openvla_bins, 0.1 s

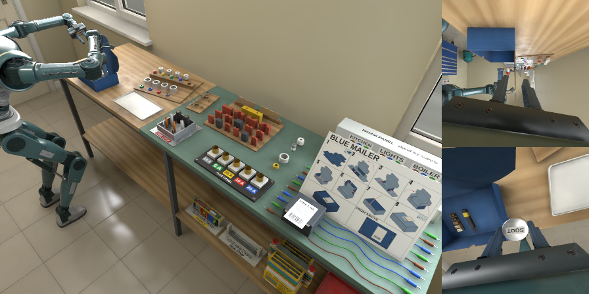R -683 -435 1752, -1 75 67, 72 47 -51, 50. L -877 -690 1960, 65 74 -18, 74 -57 34, 29. Base. Camera 1810, 1 -74 -67

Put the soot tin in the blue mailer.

116 119 139 128 128 128 107 132 126 129 119 126 128 67 128 128 128
